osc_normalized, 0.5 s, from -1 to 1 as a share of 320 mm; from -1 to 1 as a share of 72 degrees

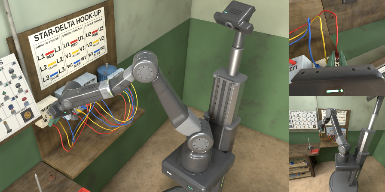R 475 -563 1020, 37 -41 -83, 93 15 34, 11. Base. Camera 939 465 1903, -60 -56 -57, -68 73 0

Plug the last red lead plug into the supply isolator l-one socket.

[0.000, -0.013, -0.006, 0.002, 0.000, 0.000, 1.00, 0.000, 0.000, 0.000]
